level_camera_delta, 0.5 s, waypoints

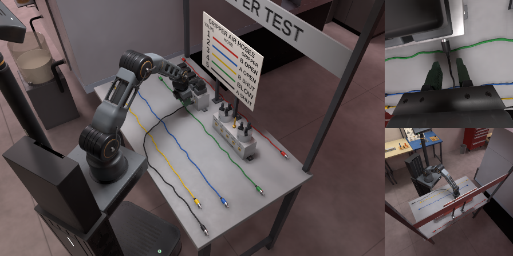R -42 1143 1205, 15 98 11, 53 1 -85, 32. Base. Camera 1227, 0 75 67, 100 0 0

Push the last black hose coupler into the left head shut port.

R486460404499522500500 B500500500
